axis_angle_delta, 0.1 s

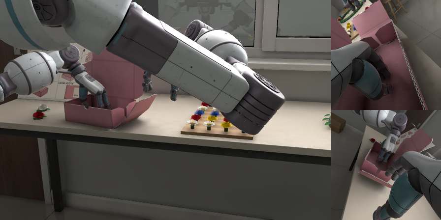R 696 -211 895, 5 16 -99, 30 94 17, 96, tips 22 1 154, 30 118 155, 6 117 154. L 751 92 772, 2 3 -100, 3 100 3, 17, tips 21 -40 153, 30 -75 153, 6 -79 154. Base. Camera -550 -611 1199, 92 28 -28, 29 -96 -2

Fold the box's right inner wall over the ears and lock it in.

right position: -0.4 -1.6 -1.2; rotation: 0.95 0.32 0.00 0.9; gripper: 7.8; thumb: 0.0 1.0 0.0; index: 0.0 -1.0 0.0; middle: 0.0 -1.1 0.0
left position: 0.0 0.4 -2.2; rotation: 0.97 0.22 -0.03 0.6; gripper: 2.3; thumb: 0.0 0.3 0.1; index: 0.0 -0.5 0.2; middle: 0.0 -0.1 0.0
base: 0.0 0.0 0.0
